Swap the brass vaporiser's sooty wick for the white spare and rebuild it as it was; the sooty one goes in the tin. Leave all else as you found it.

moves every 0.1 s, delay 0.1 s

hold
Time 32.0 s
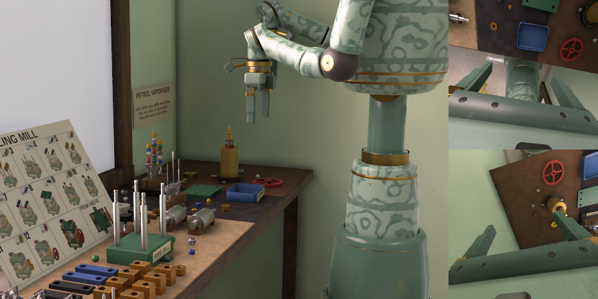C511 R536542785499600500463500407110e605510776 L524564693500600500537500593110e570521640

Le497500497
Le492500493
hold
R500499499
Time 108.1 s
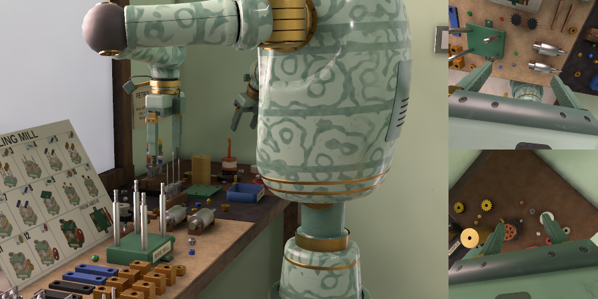C511 R513581770470587540581500559069e593499745 L468571614500600500537500593110e448502546

R479499480500500500500
R487510487
R494525494
R498537498
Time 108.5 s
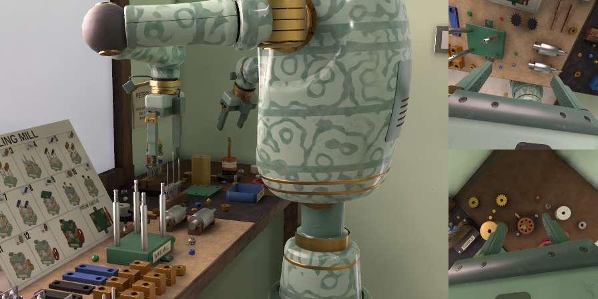C511 R504580761471587540581500559069e589512744 L468571614500600500537500593110e448502546

R501544500
R502544500
R501533499
R501520499
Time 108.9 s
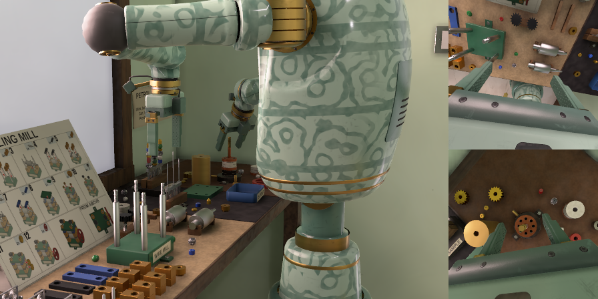C511 R503598761470587540581500559069e587523742 L468571614500600500537500593110e448502546

R501509500
hold
hold
R500499499500500500472
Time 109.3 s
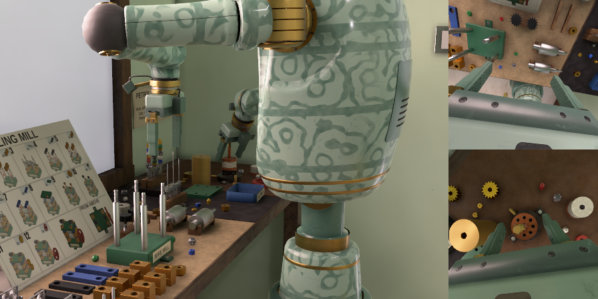C511 R503604761470587540580500559069e586527741 L468571614500600500537500593110e448502546

hold
R500500500
hold
hold
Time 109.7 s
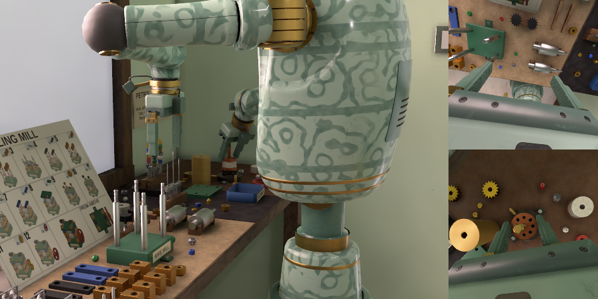C511 R503604761470587540580500559048e586527741 L468571614500600500537500593110e448502546

hold
R500492500500500500504
R500483500
R500470500
R500459500
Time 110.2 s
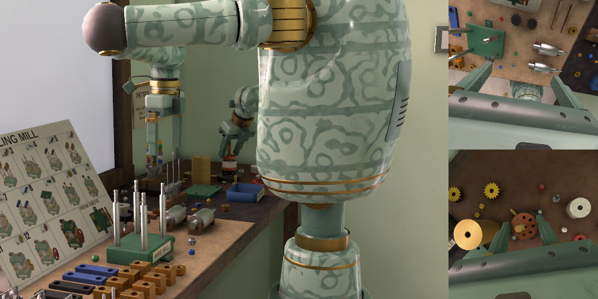C511 R503600761470587540580500559048e586525741 L468571614500600500537500593110e448502546

R500456500
R500460501
R503471504
R508484507
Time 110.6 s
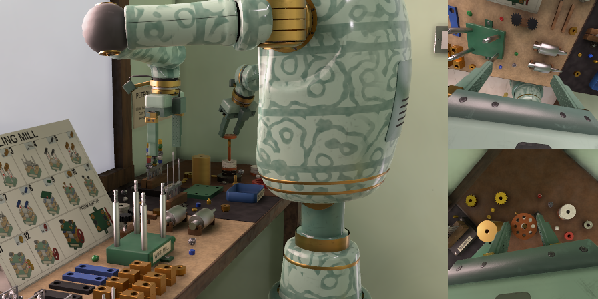C511 R503583761470587540581500559048e589514744 L468571614500600500537500593110e448502546

R515498513
R521510520
R528518526
R532522529
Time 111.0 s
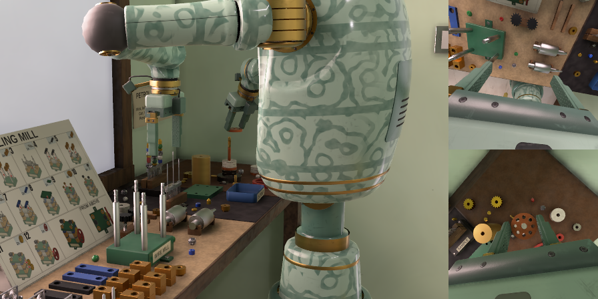C511 R509581767470587540581500559048e592505745 L468571614500600500537500593110e448502546

R532527529
R529532526
R524538521
R517542514
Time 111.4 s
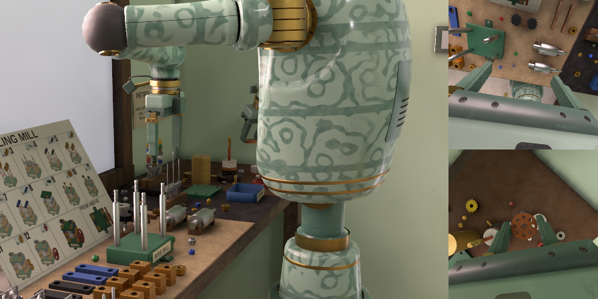C511 R522594779470587540580500559048e594501744 L468571614500600500537500593110e448502546

R510540507
R504533503
R501521500
R500511499500500500520
